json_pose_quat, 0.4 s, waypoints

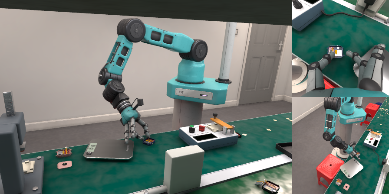R 521 -60 30, 26 75 -61, 97 -21 15, 27, tips 0 -22 122, 19 82 112, 0 20 123, -19 84 111. Camera 1208 226 416, -88 -36 -30, -39 92 3
{"arm": {"position": [0.521, -0.060, 0.030], "rotation": [0.219, -0.679, -0.588, -0.380], "gripper": 0.027, "thumb": [0.000, -0.022, 0.122], "index": [0.019, 0.082, 0.112], "middle": [0.000, 0.020, 0.123], "ring": [-0.019, 0.084, 0.111]}}

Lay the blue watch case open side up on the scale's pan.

{"arm": {"position": [0.524, -0.048, 0.024], "rotation": [0.219, -0.680, -0.587, -0.381], "gripper": 0.028, "thumb": [0.000, -0.021, 0.122], "index": [0.019, 0.085, 0.109], "middle": [0.000, 0.021, 0.123], "ring": [-0.019, 0.086, 0.109]}}
